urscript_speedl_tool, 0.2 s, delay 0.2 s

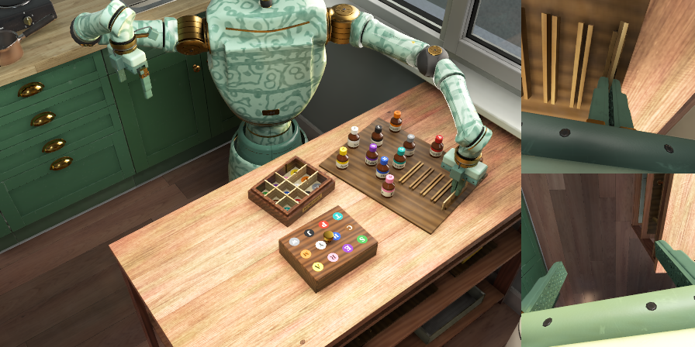R -390 908 1268, 1 100 1, 72 0 -69, 110. L 520 1192 1097, 0 100 0, 71 0 -70, 2. Base. Camera 1237, -3 71 71, 100 4 0

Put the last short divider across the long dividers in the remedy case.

speedl(in_tool([0.000, 0.000, 0.000, 0.00, 0.00, 0.00]), a=5) # right
rq_move(0) # right
speedl(in_tool([-0.010, -0.010, -0.168, 0.00, 0.00, 0.00]), a=5) # left
rq_move(254) # left
set_base([0.000, 0.000, 0.00])
